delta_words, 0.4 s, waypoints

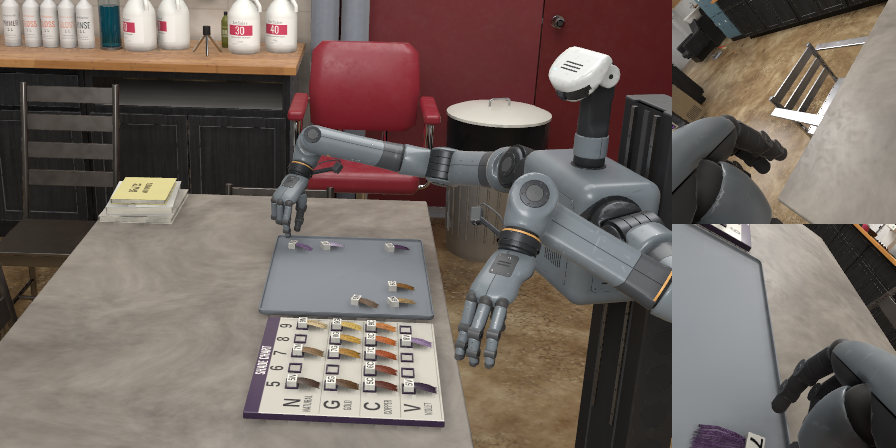R -95 818 2199, -1 100 -3, -53 -4 -85, 23, tips 17 19 124, 26 73 124, 6 44 75, -13 40 67. L 237 631 1242, 0 100 0, 54 0 84, 96, tips 17 13 122, 29 -106 123, 6 -107 125, -18 -107 121. Base. Camera 1633, 1 34 94, 100 -2 0

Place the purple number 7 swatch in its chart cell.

R down 28 tipaway 0 close 4t500506500i500496501m500500500r500500500 L right 0
